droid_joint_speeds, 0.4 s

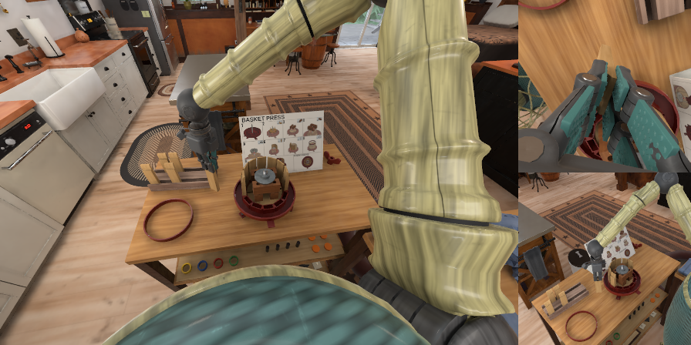R joints 134 20 45 114 -57 -54 25, 640 -17 240, 2 0 -100, 66 -75 1, 8. Torso joints 675. Base. Camera 126 -27 705, 65 -23 -72, -33 -94 0

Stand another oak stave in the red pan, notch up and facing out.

[0.38, 0.22, -0.36, 0.55, -0.06, 0.24, 0.79, 1.00, -0.003, 0.000, 0.000, 0.000]
